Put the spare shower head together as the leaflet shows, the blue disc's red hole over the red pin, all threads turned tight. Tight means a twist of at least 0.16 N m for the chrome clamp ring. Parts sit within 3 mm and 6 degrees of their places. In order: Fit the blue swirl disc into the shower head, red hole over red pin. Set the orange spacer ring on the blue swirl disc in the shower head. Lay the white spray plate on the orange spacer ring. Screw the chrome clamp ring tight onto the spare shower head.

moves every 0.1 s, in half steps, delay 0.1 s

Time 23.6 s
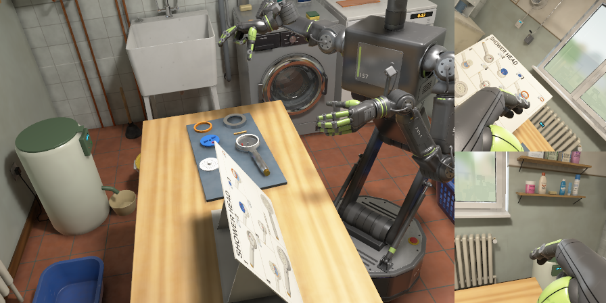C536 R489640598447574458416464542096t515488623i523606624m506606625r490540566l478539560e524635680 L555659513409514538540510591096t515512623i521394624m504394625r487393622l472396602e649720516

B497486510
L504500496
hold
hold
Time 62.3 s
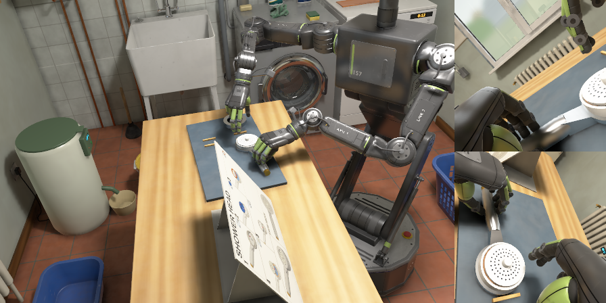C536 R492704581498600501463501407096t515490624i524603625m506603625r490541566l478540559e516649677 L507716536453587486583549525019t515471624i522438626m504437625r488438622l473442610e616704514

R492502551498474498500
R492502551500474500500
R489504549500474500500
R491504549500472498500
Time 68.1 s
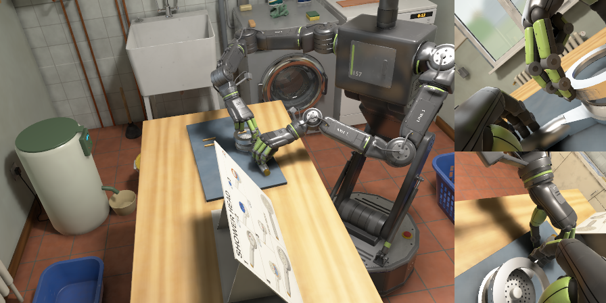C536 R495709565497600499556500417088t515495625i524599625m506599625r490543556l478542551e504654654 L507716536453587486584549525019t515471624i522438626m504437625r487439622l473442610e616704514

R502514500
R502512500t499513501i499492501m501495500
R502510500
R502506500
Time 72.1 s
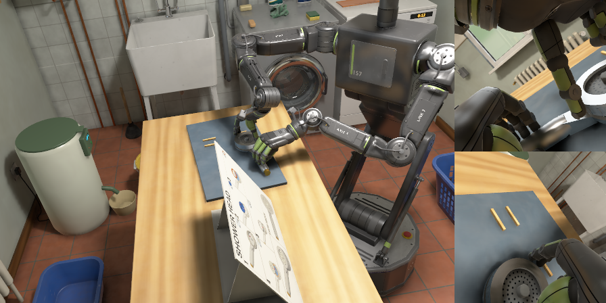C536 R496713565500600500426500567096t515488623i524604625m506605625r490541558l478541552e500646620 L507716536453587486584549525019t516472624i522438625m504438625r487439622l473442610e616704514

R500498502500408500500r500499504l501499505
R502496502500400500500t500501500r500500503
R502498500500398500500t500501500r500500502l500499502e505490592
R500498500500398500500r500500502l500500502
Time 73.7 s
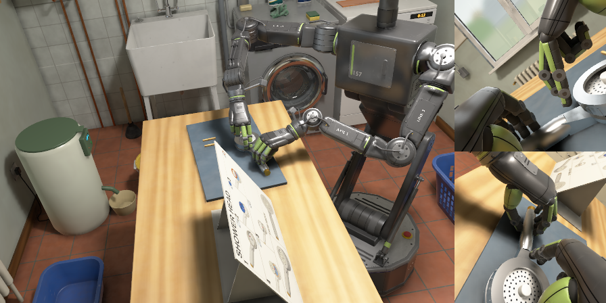C536 R495713565500600501515501401096t515488623i524605624m506606625r490540566l478539560e506645660 L507716536453587486583549525019t516472624i522438626m504438625r487439622l473442610e616704514

R504496498498428500500
R504498498498434500500t500511502i500495501m500495500 Lt501475491i498518493r501503500
R504496498500452500500
R502498500500470502500t500509501i500495500m500495500
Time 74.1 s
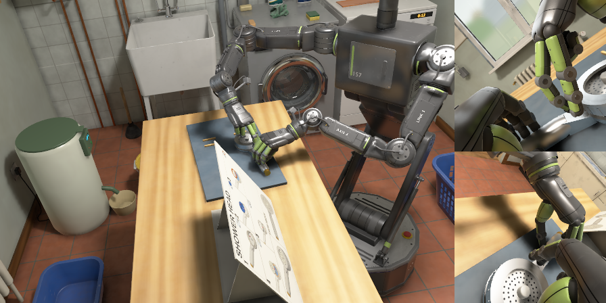C536 R495713565500600500563500422092t515494624i524599626m506602625r490540566l478539560e503650650 L507716536453587486584549525019t516472624i522438625m504438625r488439622l473442610e616704513

Rt500501500i500503499m500495500
Ri500505499m500495500
R502500500500502500500m500495500
R502500500500504500500t499506501i500502499m500499500
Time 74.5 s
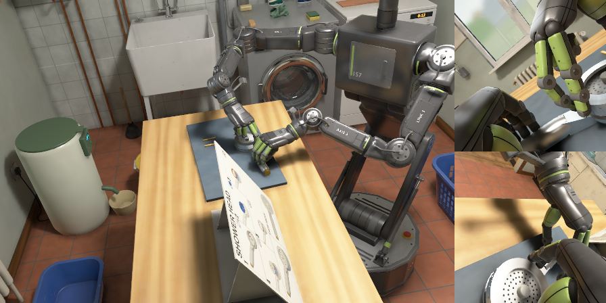C536 R495713565500600500567500426092t516493624i524603625m506598625r490540566l478539560e502650649 L507716536453587486584549525019t516472624i522438625m504438625r488439622l473442610e616704513

R502498502500512500500t499512502i500498501m500498500r500500498l501500498
R504498502502522500500t500516502i500495501m500495500r500500497
R504500500502538500500m500494501l501500497
R504500500500554500500i500496501m500492500r500500497
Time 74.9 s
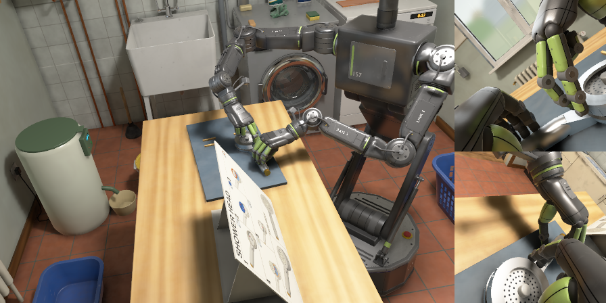C536 R495713565500600501553501415089t515496624i524601626m507599625r490540563l479539558e503650653 L507716536453587486584549525019t515472624i522438625m504438625r488439622l473442610e616704513

R504500500500566500500t502514501r500500497l501500497
R504502500500572500500r500500497
R504502500500572502500r500500497l500500498
R504502502502570502500m499493501r500500497l500500498e510490521
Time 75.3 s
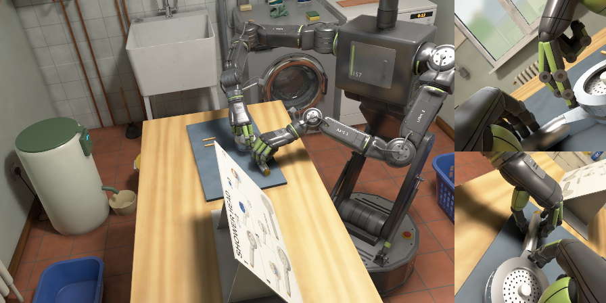C536 R495713566500600500506500400088t515496624i524600626m507599625r490540560l479539555e507649661 L507716536453587486584549525019t515472624i522438625m504438625r488439622l473442610e616704513

R504502502502568500500
R502502500500570500500i499497501r500501498l500501498
R502504500500572502500
R502502500502574502500
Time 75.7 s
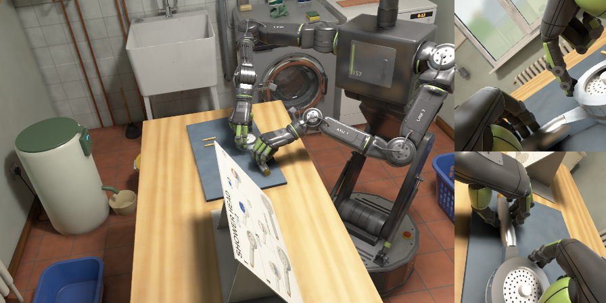C536 R495713566500600500456500410089t515496624i523601626m506599625r491541557l479540552e507648663 L507716536453587486583549525019t516472624i522438625m504438625r488439622l473442610e616704514

R502502500502582500500r499501499l500501499 Lr500504499
R502502500502592500500
R502502502502598502500
R502502500502598502500r500502499l500501499
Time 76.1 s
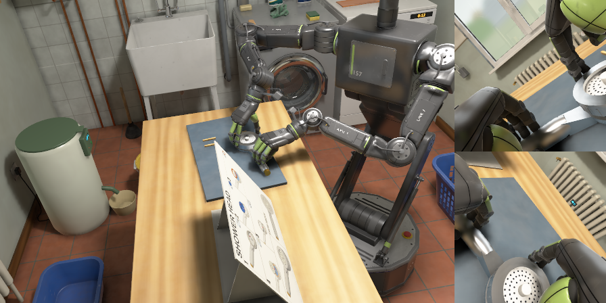C536 R496713566500600499411500455089t516496624i523601626m506599625r490542556l478541551e503650652 L507716536453587486583549525019t516472624i522438625m504438625r488439622l473442610e616704514

R502502500502598500500e479506399
R502502500502598500500
R502500500504598500500e491510404
R502500500504598500500e495486408
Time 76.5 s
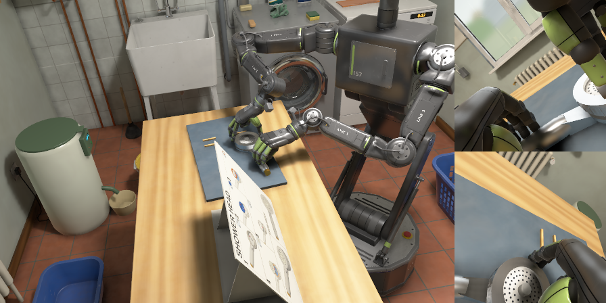C536 R496713565500600499403500525089t516496624i523601626m505599625r490543556l478542551e500652632 L507716536453587486584549525019t516472624i522438625m504438625r488439622l473442610e616704514

R502500500504596500500e502458412 Le500500500
R502500502502594500500e508446419
R502498502502576500500e510454441
R502498502502550500500e508470465
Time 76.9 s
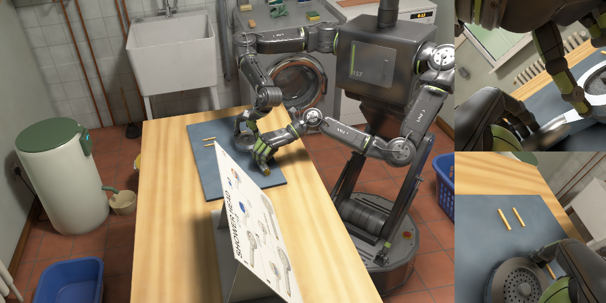C536 R496714565499600499434500575089t516496624i523601626m505599625r490543556l478542551e500644619 L507716536453587486584549525019t516472624i522438625m504438625r488439622l473442610e616704514

R502498502502526498500
Rt500513502
hold
R502498502500500500500
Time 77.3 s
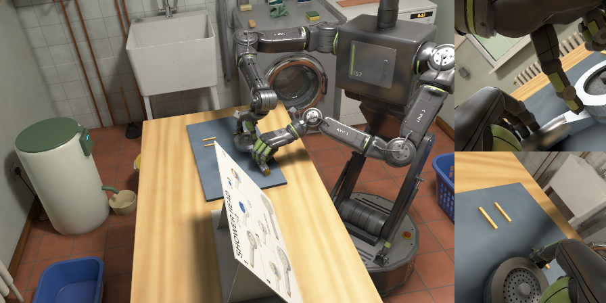C536 R496714565500600500447500585089t516496624i523601626m506599625r490543556l478542551e501641614 L507716536453587486584549525019t516472624i522438625m504438625r488439622l473442610e616704514

hold
Rt499511501i500498500m501494500
Rt500504500i500499500m500498500
R502498502500498500500t500499500i500501500m500501500e502486498
R502496502500492500500t500497500i500502500m500503500e504476496
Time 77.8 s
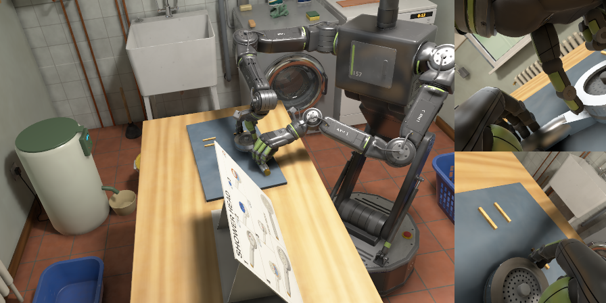C536 R496714565500600500447500584091t516494624i523601626m506599625r490543556l478542551e502640614 L507716536453587486584549525019t516472624i522438625m504438625r488439622l473442610e616704514

R502496502500482500500t500496500m500505500e502480502
R502498502500464500500t499494499i500502499m500507500r500499502l500499501
R500498500500446500500i500503499r500498506l501498505
R502498502500424500500i501504499r500498504l500498504
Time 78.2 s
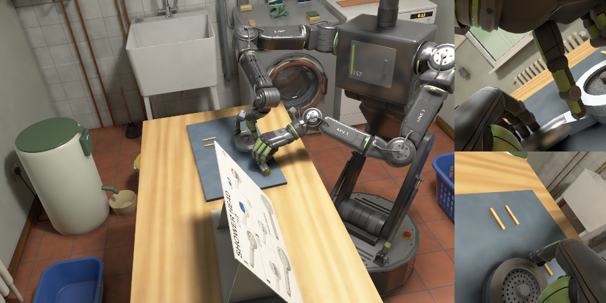C536 R496714565500600500427500568096t515488623i523601626m506606625r490542558l478541552e501636617 L507716536453587486584549525019t516472624i522438625m504438625r488439622l473442610e616704514

R502498502500408500500r500497504l501498506
R500496502500400500500i500503499r500499505
R500498500500400500500l501499504
R502498500500400500500t500501500r500501503
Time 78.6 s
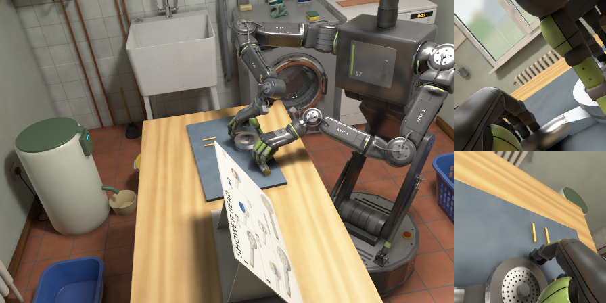C536 R496713566500600500400500503096t515487623i523605624m506606625r490540564l479539558e501636633 L507716536453587486584549525019t516472624i522438625m504438625r488439622l473442610e616704514

R502498498500398500500r500500502l500500501
R500498498500398500500r500500501e520532609
R500498500498400498500
R500498500498410498500 Lt502475492i498518493r501505498
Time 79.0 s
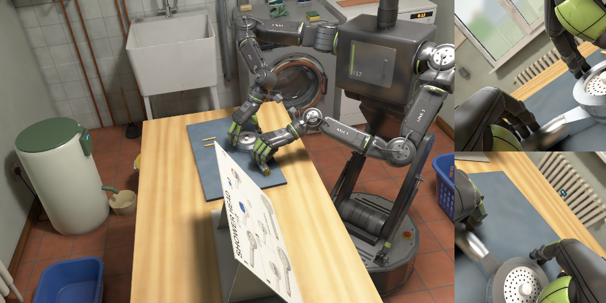C536 R496713566500600501420501441096t515488623i523606624m506606625r490540566l479539559e503639650 L507716536453587486583549525019t516472624i522438625m504438625r488439622l473442610e616704514

R500496498498422500500
R500498498500428500500e509494519 L502504500
R500498498500434498500 Lr500503499
R500496498498438500500
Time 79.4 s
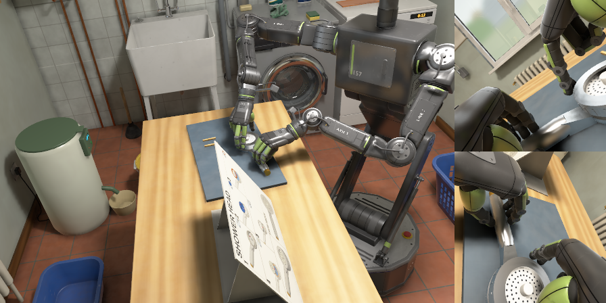C536 R495713566500600501471501404096t515488623i523606624m506606625r490540566l479539559e507640661 L507716536453587486584549525019t515472624i520438625m504438625r488440622l473442610e616703514

R502498498498438500500e498514496
R502496498500436500500e493528490
R502498500500432500500e491536487
R504496498498428500500
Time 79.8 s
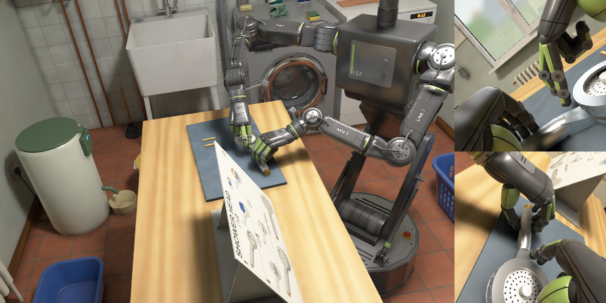C536 R495713565500600501510501401096t515488623i523606624m506606625r490540566l479539559e506643660 L507716536453587486584549525019t515472624i520438625m504438625r488440622l473442610e616704513

R504496498498428500500
R504496498498430500500t500505502i500498501m500498500
R504498500498444500500t500508502i500495501m500495500
R502498500500462500500t500507501
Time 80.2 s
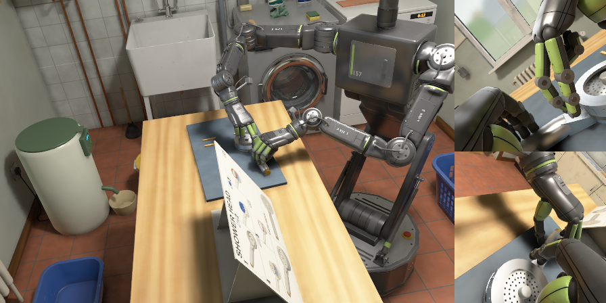C536 R495713565500600500561500421096t515492624i523603625m506604625r490540566l479539559e503648651 L507716536453587486584549525019t515472624i520438625m504438625r488440622l473442610e616704513

R502498500500480502500t500502500i500495500m500495500
R502500500500494502500t499498500i500495500m501495500
R502500500500502500500i500495500m501495500
R502498500500504500500i501500500m500495500
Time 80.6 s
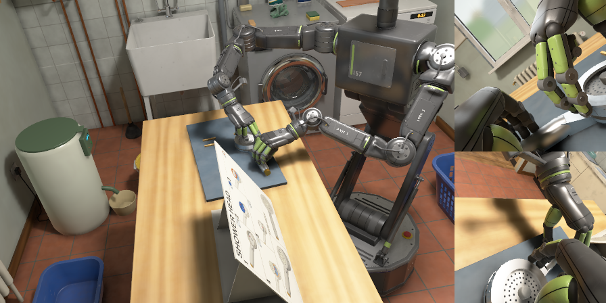C536 R495714565500600500567500426091t516492624i523598625m506598625r490540566l479539559e502648649 L507716536453587486584549525019t515472624i520438625m504438625r488440622l473442610e616704513

R502498500500508500500t500503501i500498501m500499500
R502498502500516500500t500508502i500496501m500498500r500500499l500501499
R502498502500532500500t500512502i499493501m500495500r500500497l501500497
R502500502502548500500t500511502m500494500l501501497
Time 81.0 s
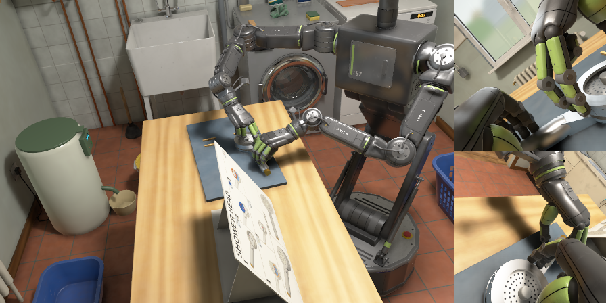C536 R495714565500600500557500418089t515493625i524597626m507598625r490540565l479539558e503648652 L507716536453587486584549525019t515472624i520438625m504438625r488440622l473442610e616704514

R502500502502562500500m500493500r500500497
R502500502500570500500t501510502i500493501r500500497l501500498
R502502502500574500500r500500497l500500498
R502502504502572502500r500500497l500500498
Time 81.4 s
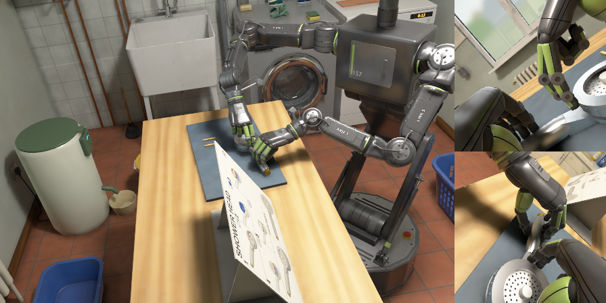C536 R495714565500600500511500401089t514494625i524597625m506598625r490540561l479540555e506647660 L507716536453587486584549525019t515472624i520438625m504438625r488440622l473442610e616704514

R502502504502568502500
R502504504502568500500i499493501r500501497l500501498
R502504504502570500500
R504502504502572502500
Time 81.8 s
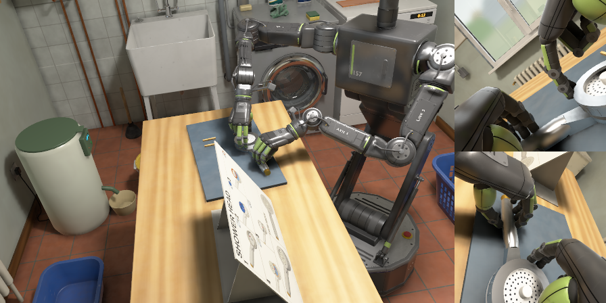C536 R495713565500600500462500408089t515494625i524597625m507598625r490541558l479541553e507647662 L507716536453587486584549525019t515472624i520438625m504438625r488440622l473442610e616704514

R504502504502580502500t502510502r499501499l500501498
R502504504502590500500 Lt501474491i500517494m500509496
R502502504502596500500e475502432
R504502504502596502500r500501499
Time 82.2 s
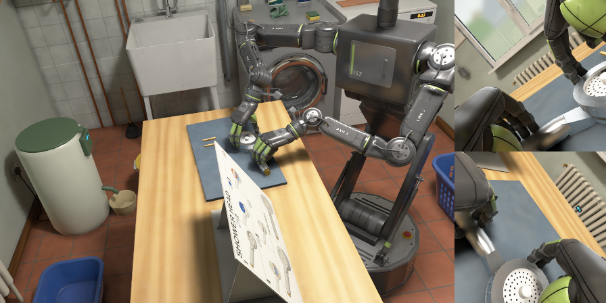C536 R495713566501600499414500448089t516494625i524597625m507597625r490541557l478541551e504648653 L507716537453587486584549525019t515472624i521438626m503438625r488439622l473442610e616704514

R506502502502598502500
R506502502502598500500e481504397
R506500502504596500500
R506500500504596500500e493502408
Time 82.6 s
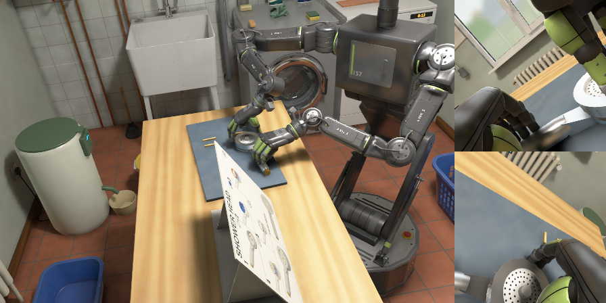C536 R496714566500600499400500509089t516494625i524597625m507597625r490542556l478542551e500649638 L507716536453587486584549525019t515472624i521438626m503438625r488439622l473442610e616704514

R506500500504598500500t499510502r500501499e501480410 Le500500500
R506500500502598500500e508454411
R506500498502584500500e511452427
R506498500502558500500e509468455
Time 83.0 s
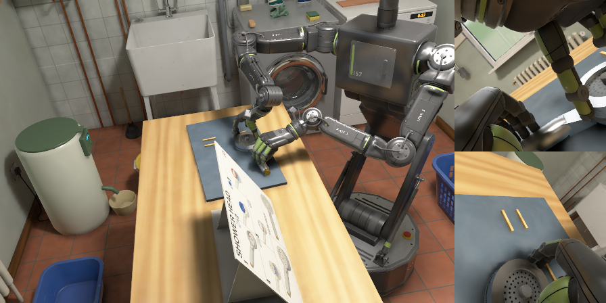C536 R496714565499600500435500576089t514494625i524597625m507597625r490543556l478542551e501642617 L507716536453587486584549525019t515472624i521438626m503438625r488439622l473442610e616704513

R506498500502532498500e506480475
R504498500502514498500
hold
R504498498500500500500
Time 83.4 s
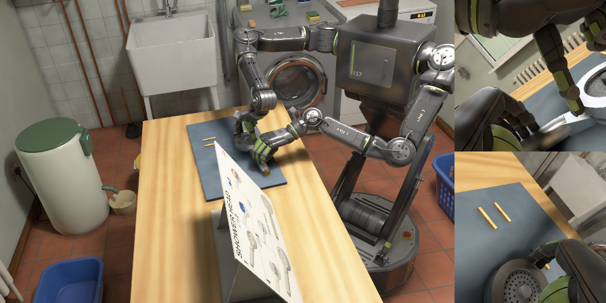C536 R496714565500600500447500585089t515493625i524597625m507597625r490543556l478542551e502639614 L507716536453587486584549525019t515472624i521438626m503438625r488439622l473442610e616704513

hold
Rt501505501i499497500m500497500
R504498500500498500500t500499500i500499500m500499500
R504496500500494500500t500498499i500502500m500502500
R502496500500488500500t500496499i500504500m500504500
R502498500500472500500i500508499m500509500r500499502l500499501
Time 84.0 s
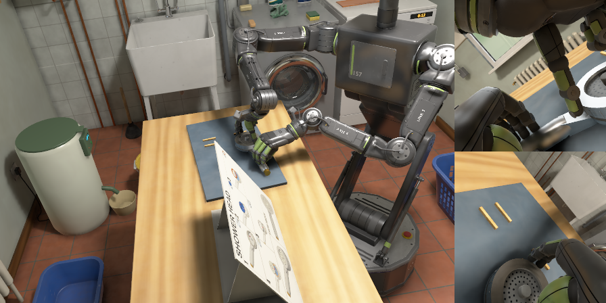C536 R497714565500600500443500582094t515491624i524600625m506600625r490543556l478542551e502639614 L507716536453587486584549525019t515472624i521438626m503438625r488439622l473442610e616704513

R502498500500454502500t500497499i500505499m500508500r500498506l500498505
R500496502500432502500i499503499m500504500r500499504l500499504
R500498502500414500500r500497504l501498504e496480556
R500498502500404500500r500499505l501499504
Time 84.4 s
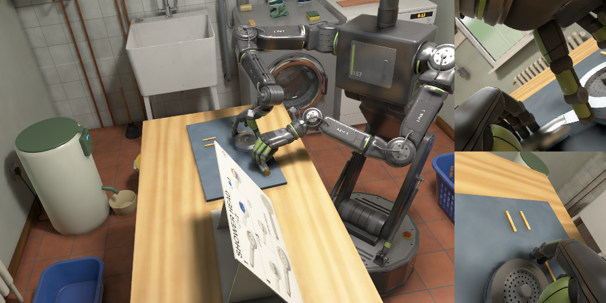C536 R496714565500600500416500554096t515488623i524605624m507607625r490541560l478540555e501638619 L507716536453587486584549525019t515472624i521438626m503438625r488439622l473442610e616704513

R502498502500400500500l501499504
R502498502500398500500r500501503
R500498500500398500500r500500502
R500498498500398500500
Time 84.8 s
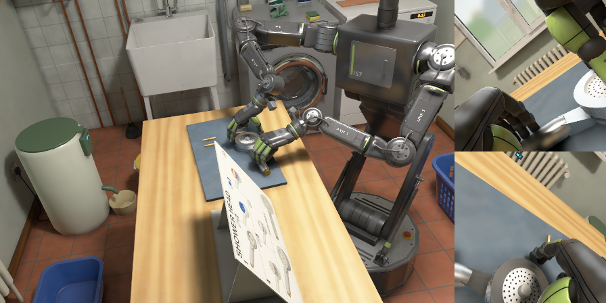C536 R496713566500600500402500482096t515488623i523606624m507607625r490540565l479539559e501636637 L507716536453587486584549525019t515472624i521438626m503438625r488439622l473442610e616704513

R500498498500398500500
R500498498500406500500
R500498498500418498500
R500498498500426498500
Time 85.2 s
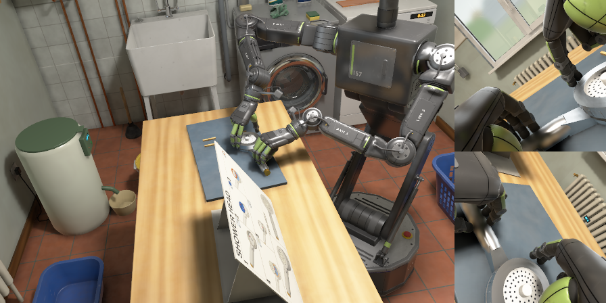C536 R496714566500600501444501417096t515488623i523606624m507607625r490540566l479539559e506640658 L507716536453587486584549525019t515472624i521438626m503438625r488439622l473442610e616704513

R500498500498432498500e509494519
R500498500498436500500
R500496498498440500500e498514498
R502496498500438500500e496526498
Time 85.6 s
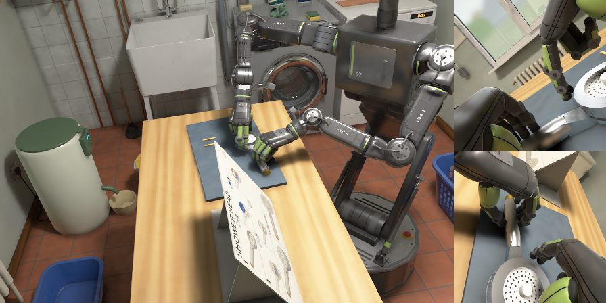C536 R495713565500600500488500401096t515488623i523606624m507607625r490540566l479539559e507641660 L507716536453587486584549525019t515472624i521438626m503438625r488439622l473442610e616704513

R502498500500434500500e491534487
R504496498498428500500e489538481
R504496498498428500500
R504498498498428500500
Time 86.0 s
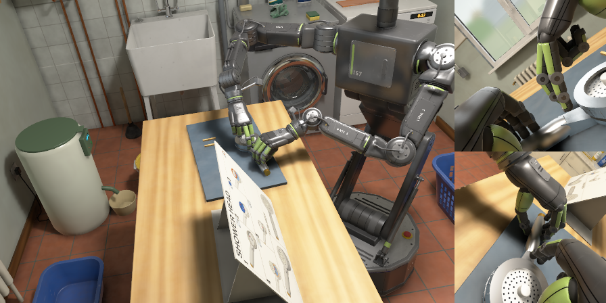C536 R495714565500600500531500405096t515488623i523606624m507607625r490540566l479539559e505646658 L507716536453587486584549525019t515472624i521438626m503438625r488439622l473442610e616703513

R502496498498436500500t500510501i500490501m500494500
R502498498500454500500
R504498500500474502500t500509501i500492501m500494500 Lt503474490i499517493r500503499
Rt500502501i500498501m500494501
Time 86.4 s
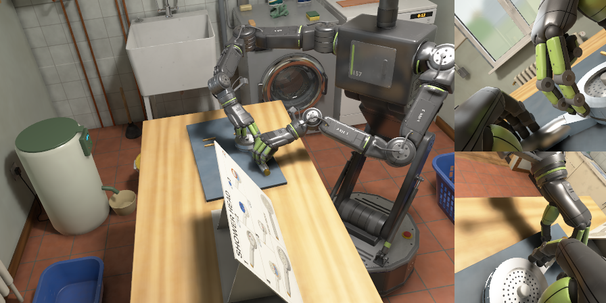C536 R495714565500600500567500425090t515495624i523599624m507601625r490540566l479539559e502649649 L507716536453587486584549525019t515472624i521438626m503438625r488439622l473442610e616704513

R502498500m500494501
R502498500500502500500m500495500
R502498500500506500500t500507501i500496501m500499500
R502500500500514500500t500513502i500494501m500498500r500501498l500501498
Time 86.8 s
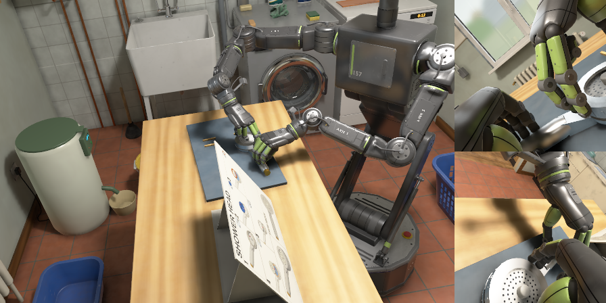C536 R495714565500600500566500425089t515494624i523598625m507598625r490540566l479539559e502649649 L507716536453587486584549525019t515472624i521438625m503438625r488439622l473442610e616704513

R502500502500524500500t501517502i500492501m500496500r500500497l501500497
R502500502500542500500t501516502m500495500r500500497l501500497
R502502500502558500500r500500497l501501497
R504502502502568500500r500500497l500500497
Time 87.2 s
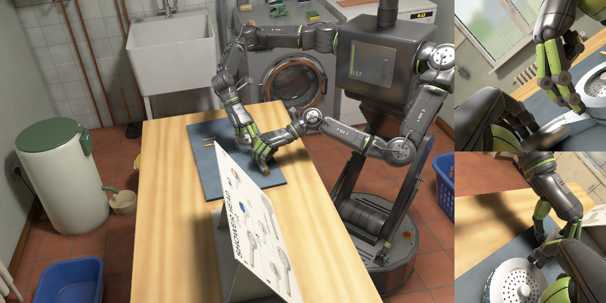C536 R495714565500600500541500409088t514495624i524598625m507598625r490540562l479539556e504648655 L507716536453587486584549525018t515472624i521438625m503438625r488439622l473442610e616704513

R504502502500572500500m499495500r500500497l500500498
R504504502500572502500t502515501r500500497l500500498
R504504502502570502500
R504504502502568500500t503515501r500501497l500501498
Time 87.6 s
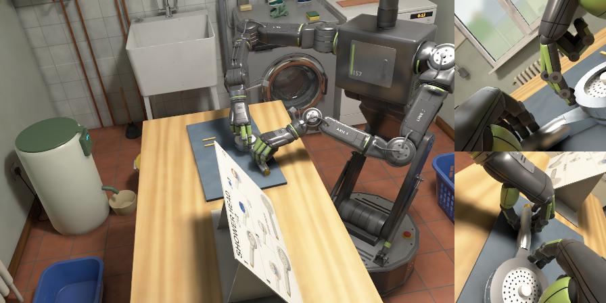C536 R495714566500600500497500400088t514495624i524598625m506598625r491540559l479539553e507647661 L507716536453587486584549525018t515472624i521438625m503438625r488439622l473442610e616704513

R504504502502570500500
R502504502502572500500
R504504500500574502500t503514502i499492501r499501499l500501499
R504502500502584502500
